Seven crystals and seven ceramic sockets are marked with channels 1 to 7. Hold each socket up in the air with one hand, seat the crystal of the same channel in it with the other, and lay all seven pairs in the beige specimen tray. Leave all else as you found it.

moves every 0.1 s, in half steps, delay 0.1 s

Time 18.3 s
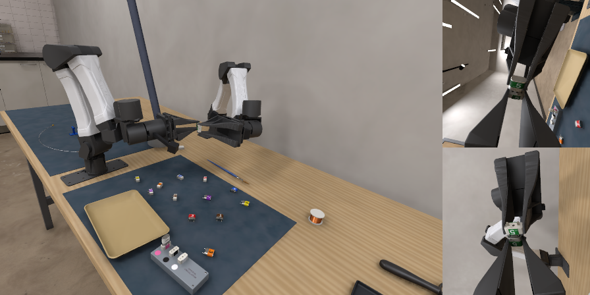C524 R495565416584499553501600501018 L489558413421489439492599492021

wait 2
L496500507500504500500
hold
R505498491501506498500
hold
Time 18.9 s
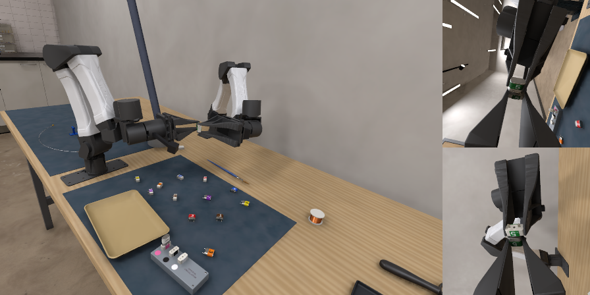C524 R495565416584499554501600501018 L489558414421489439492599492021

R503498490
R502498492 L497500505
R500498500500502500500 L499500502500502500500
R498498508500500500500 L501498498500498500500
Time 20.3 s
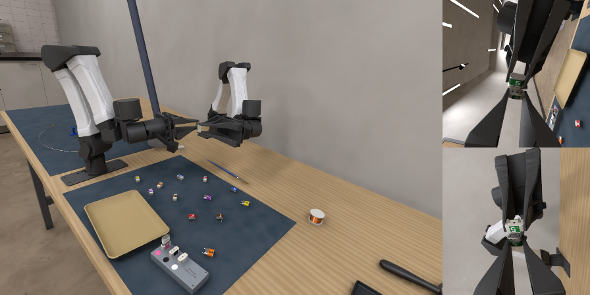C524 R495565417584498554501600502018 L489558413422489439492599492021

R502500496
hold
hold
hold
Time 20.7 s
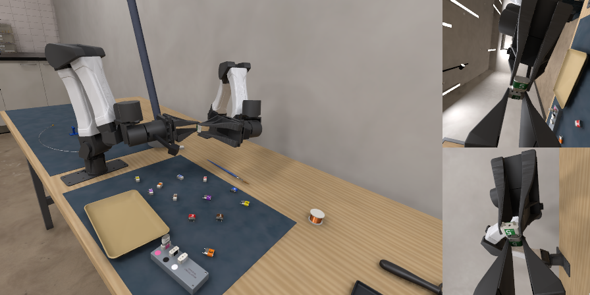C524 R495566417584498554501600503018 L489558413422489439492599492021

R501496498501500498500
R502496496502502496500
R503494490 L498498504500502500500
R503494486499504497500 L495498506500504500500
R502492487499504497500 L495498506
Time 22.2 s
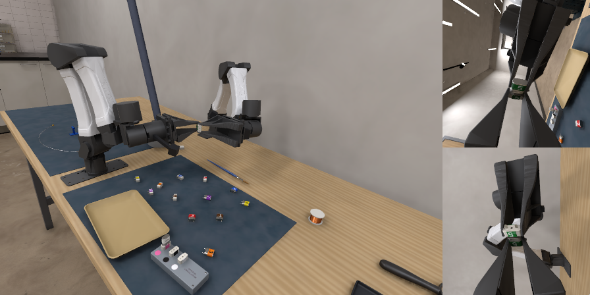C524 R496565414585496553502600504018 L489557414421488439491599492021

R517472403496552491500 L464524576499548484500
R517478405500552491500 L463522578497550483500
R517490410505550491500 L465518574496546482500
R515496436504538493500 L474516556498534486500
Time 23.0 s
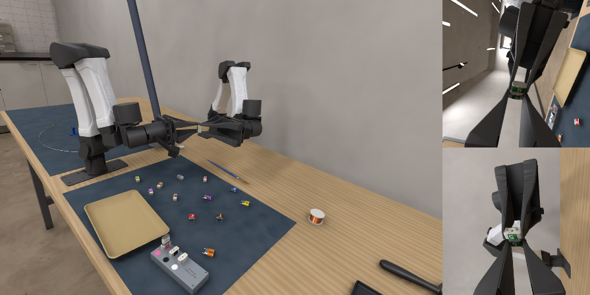C524 R496566414584496553502600504018 L489558413422489439493599492021

R495498518500492500500 L505498491501496503500
R494498517498492499500 L505498491498494504500
hold
hold
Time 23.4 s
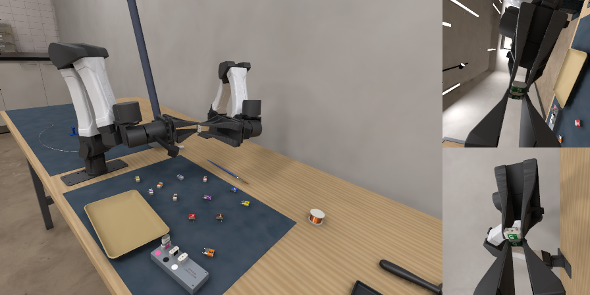C524 R495565415584496555502600504018 L489558413422489438492599492021

hold
R497500505498498499500 L502498496502498501500
R497498501498500499500 L501498498500500500515
R498498499 L498498499
hold
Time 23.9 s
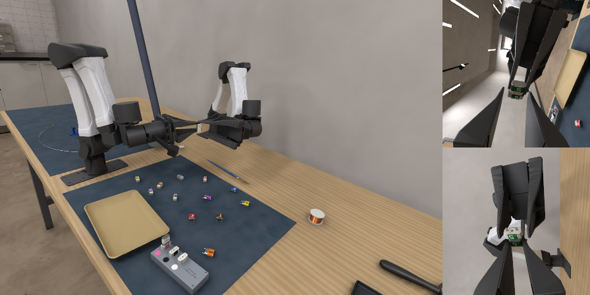C524 R495565415584496554502600504018 L489558413422489439492599492036

L501500498500500500500
R500500500500500500500 L503500499
R496502489502502501500 L512502508497498496500
R495508475502506505500 L520506514493496487500
R498518452507512513500 L519510516488494478500
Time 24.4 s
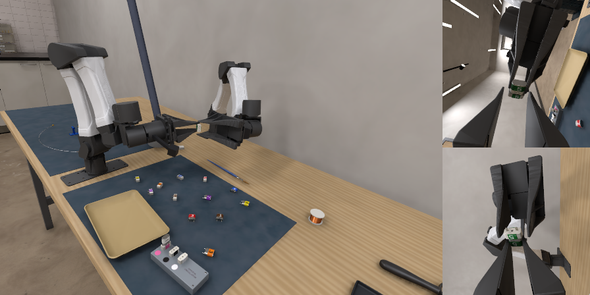C524 R495566413585496553502600504018 L491558414422489438494599491036

R504528435512516520500 L511514510486494470500
R510534422514522525500 L496520504485496463500
R513536421515524528500 L484528501485498459500
R512538423515524528500 L475532496485498459500
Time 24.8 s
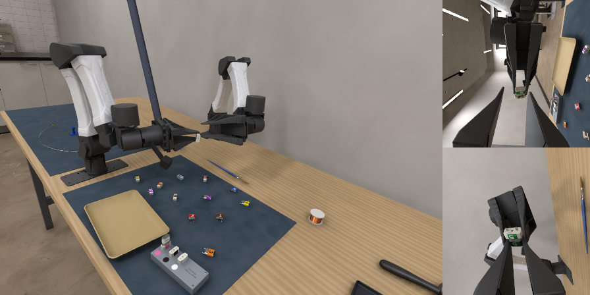C524 R496571401590505542489599512018 L492561416423499436514597482036

R508540426516524530500 L469532495486500457500
R503542428516526530500 L463532493486502457500
R499544432514526530500 L462532492488504458500
R495544435514524530500 L456536494488508458500
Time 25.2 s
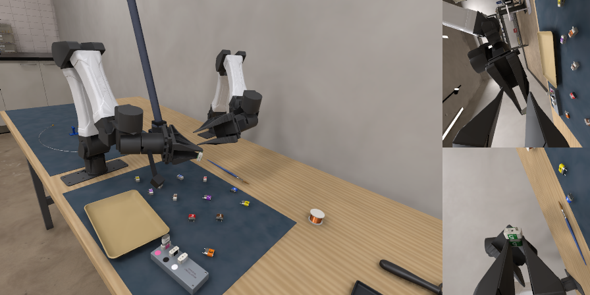C524 R497578387594518529474593525018 L486568415424514436539588473036

R491544437513524531500 L454536497489510456500
R484542438513524531500 L453536499490512457500
R477542444513524531500 L456536498489514459500
R473540448513524531500 L458536499489516459500
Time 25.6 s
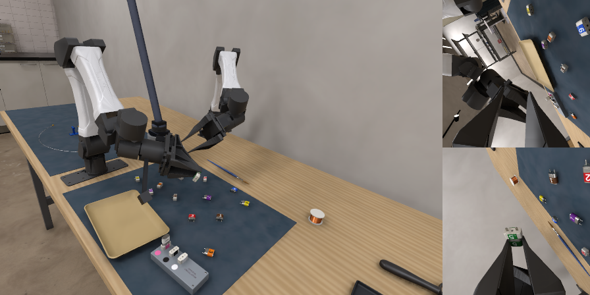C524 R495586376592535516461584539018 L477575414426531440559572464036

R469538451514522534500 L459538502491518460500
R464534455514522534500 L458538503493520461500
R460532460514522534500 L457538505492522462500
R455530464512520533500 L455534504492522462500
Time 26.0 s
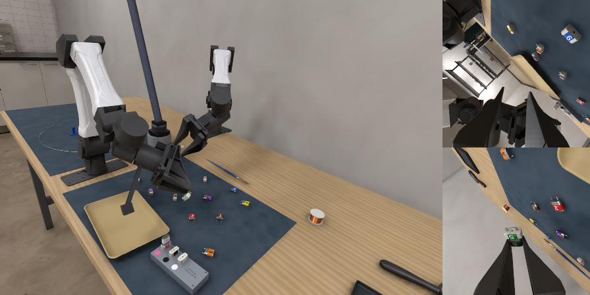C524 R489593367585553508452570553018 L469581415429546447570553452036

R452528467514520534500 L453532505492524462500
R447528471514520534500 L454530506492526462500
R444526478514518534500 L456530507493528465500
R439520483516518535500 L457528505495528466500
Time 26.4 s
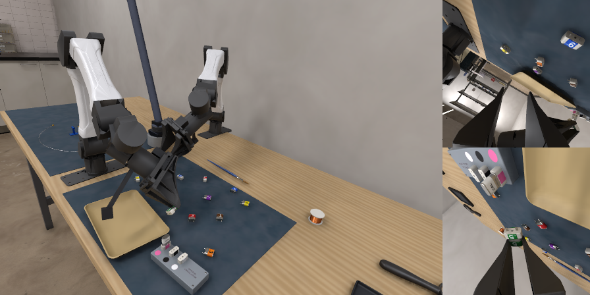C524 R482597362574567503447555564018 L461586416432558454571535439036

R437514488516516535500 L458526503495528466500
R435508492515516537500 L459524502495530466500
R432504497515514537500 L457524501494532468500
R429500502518514536500 L456524498496534469500
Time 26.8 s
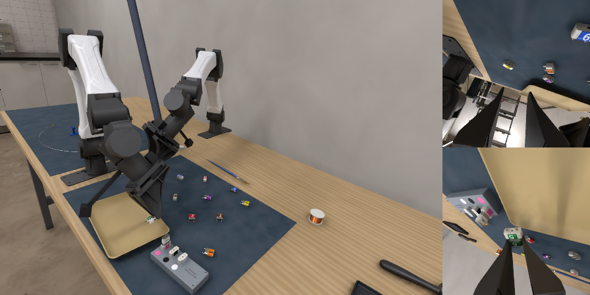C524 R469600360555583504444533576018 L452591416439571465562515423036

R428498509519514534500 L456524498497532471500
R436496508516510530500 L463522497497530474500
R447498507512508524500 L472520497497524479500
R464502504509506518500 L480518499498518486500
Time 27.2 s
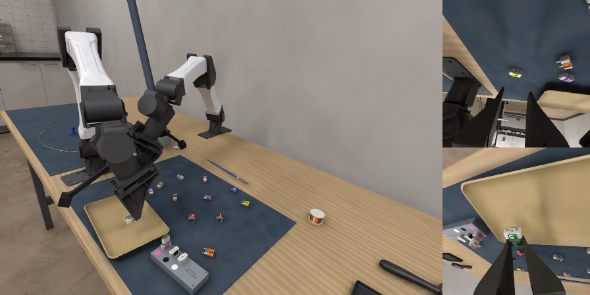C524 R456600361537592511446512583018 L444595415446580474547503412036

R477506502505504512500 L487516500500510491500
R487506500 L494512499500506496500
hold
hold
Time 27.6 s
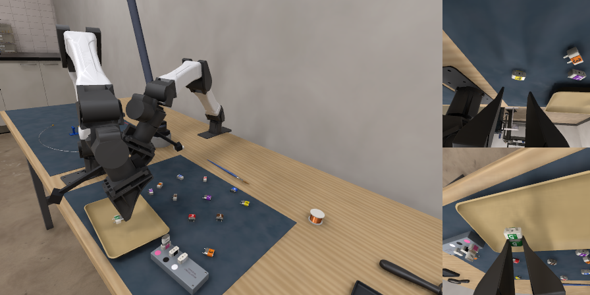C524 R453600362532594513447507585018 L442597415448583477542501409036

hold
R494518499501498503500 L500516500504500496500
R492534498500498504500 L498530499507500495500
R491544495 L498540499507500495500
R494544495 L496538498
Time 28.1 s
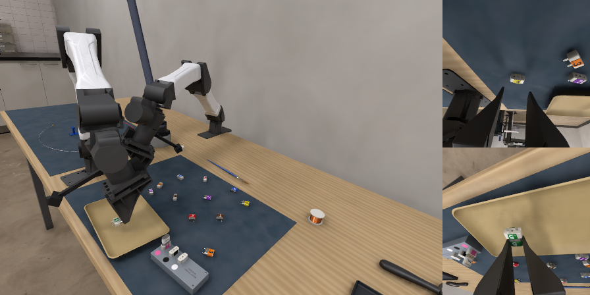C524 R452604362530594513447505584018 L441600415450584479541502409036

R496534496 L499530497
R497522496 L500518496
L501512498501500498500
L501508498
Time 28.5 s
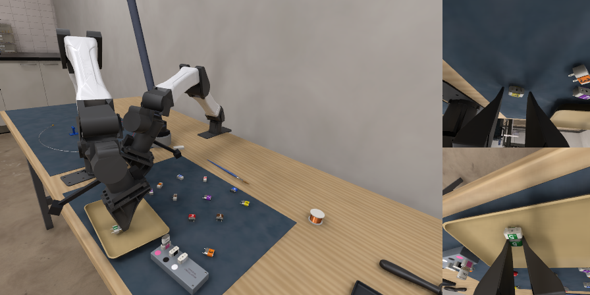C524 R451608362531594513447505585018 L441604415450585480541503409036

hold
R500516496497498501512 L501504498500500500464
hold
hold
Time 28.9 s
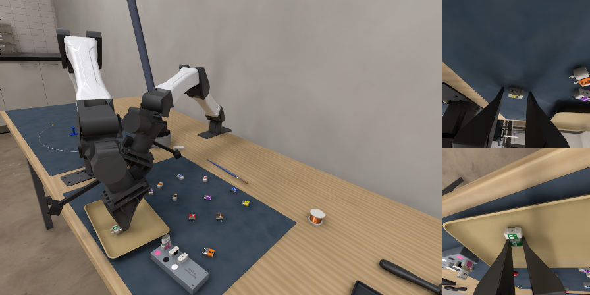C524 R452608361532594512447508584029 L441605415450585481541504409023

R492516503502500505500
R497506505 L503494499496500498500
R507488508503504504500 L505474498493502501500
R526474515503512504500 L513454500486504502500
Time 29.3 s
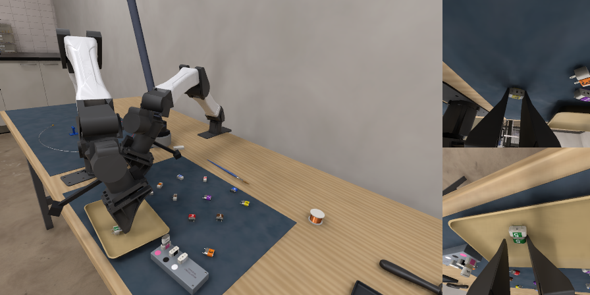C524 R452608361532594512447507584029 L441604415450585481541503409021

R555458524504522502500 L520444505475508505500
R580456527501530498500 L527446509467510508500
R597464534502536496500 L533454510462512508500
R606472538502538496503 L535464511460512509500
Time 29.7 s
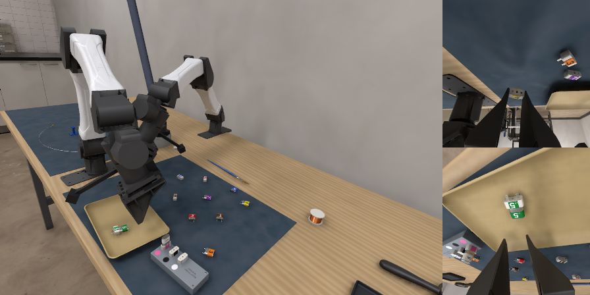C524 R463601365532594509459505591030 L445595416446579470537490408021

R611478538502540496500 L535470511460512509500
R613484537502540496500 L533472510461512510500
R616490536500542496500 L531474509461512510500
R616498536500540496500 L530478511460512509500
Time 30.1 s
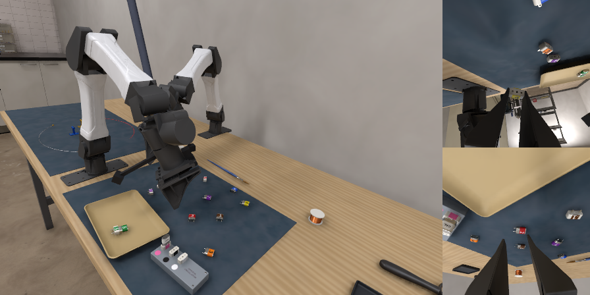C524 R484597372536593502483504598033 L452590418440566455532469410021

R615504534500540496500 L529480513460514509500
R613506533502540496500 L531480514460514509500
R608504534502538496500 L531480514460514509500
R599506534500536496500 L533480514460512509500
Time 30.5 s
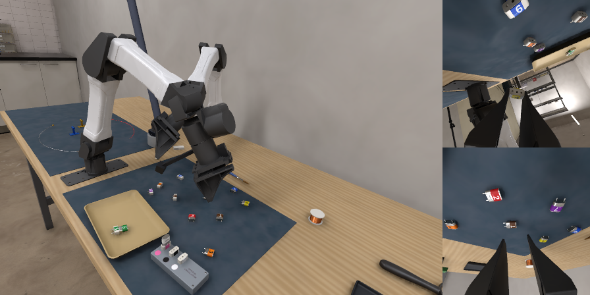C524 R505597379537593494509503600033 L458586420433550446528449419021

R584508533500532496500 L532482516460512509500
R571512529501526498500 L530482515460514509500
R561512522501522498500 L532482516460514509500
R550514516501518498500 L530482515462512508500
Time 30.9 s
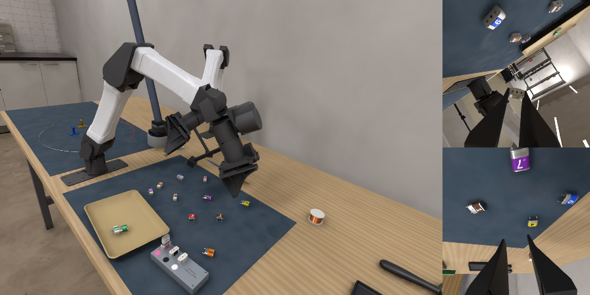C524 R519598384538592487526503597033 L463584422427534441526434430021

R538514513500516500500 L526486515468510506500
R527514509500512500500 L519490512475508505500
R517512506500508500500 L512496508483506503500
R512510504 L504498504488504501500
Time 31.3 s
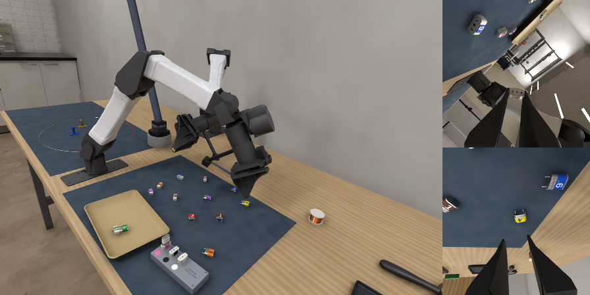C524 R527601387537592484536502593033 L469582425422517440526421444021

hold
hold
hold
R502518505500500500500
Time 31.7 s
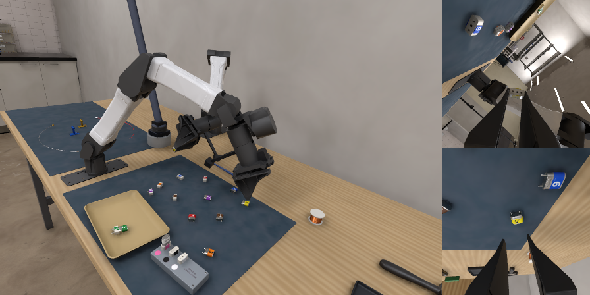C524 R528602387537592484537502593033 L469582425422515440525420446021

R502536510502500501500
R501546512502500501500
R502546510
R501534507
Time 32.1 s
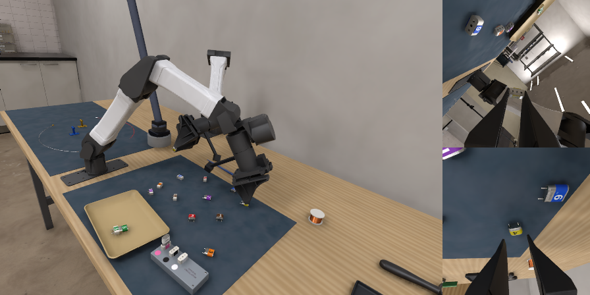C524 R528608389536592485536501593033 L469582425422515440525420446021

R503522504
hold
R502508501500500500467
hold
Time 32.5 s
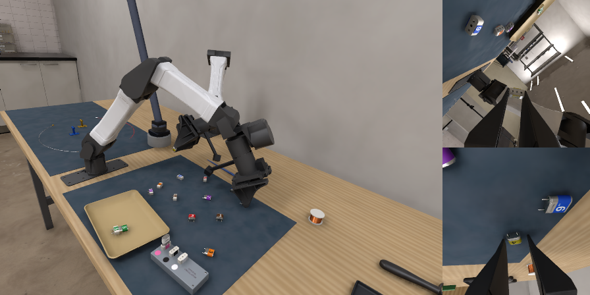C524 R528610389537592485536501593024 L469582425422515440525420446021

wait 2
R501504503503500499500 L500498500
R497486505507502499500 L504494500496502500500
R495466509513502496500 L511490501492502498500
R490450515522504491500 L517484502486504497500
